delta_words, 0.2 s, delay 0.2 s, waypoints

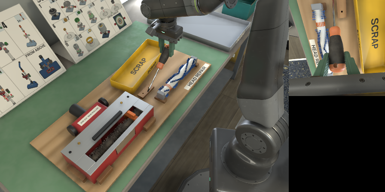R 69 571 758, 4 100 5, -80 0 60, 33. Base. Camera 1600, -3 74 67, 100 3 0

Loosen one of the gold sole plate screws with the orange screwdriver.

R left 30 up 5 near 57 tipaway 7 tipright 5 close 3 B500500500
